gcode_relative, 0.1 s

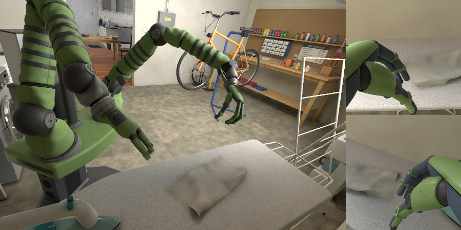R 474 -234 1031, 26 40 -88, 84 -55 0, 44, tips 15 11 146, 23 70 144, 6 70 144. L 707 95 1031, -26 -39 -88, -84 55 0, 44, tips 15 -11 147, 23 -70 144, 6 -70 144. Camera 647 -620 1371, -20 86 -46, 95 28 12

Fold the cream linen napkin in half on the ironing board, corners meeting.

T1 G91 G1 X11.7 Y-0.2 Z-4.9 A-1.0 B-1.2 C0.0 S43.5
T2 G91 G1 X1.5 Y-9.5 Z-4.2 A-0.8 B-1.5 C0.0 S43.6
